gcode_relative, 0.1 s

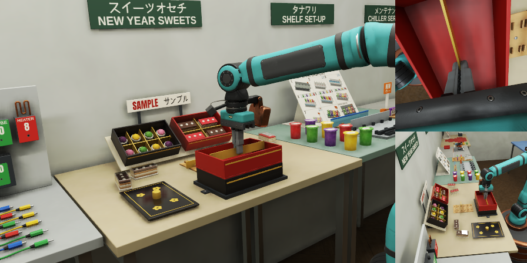R 404 283 946, 0 0 -100, 93 36 0, 2. Camera -618 602 1246, 96 -18 -22, -20 -98 -7

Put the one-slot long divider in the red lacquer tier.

G91 G1 X0.1 Y0.2 Z-3.0 A0.0 B0.0 C0.0 S0.0
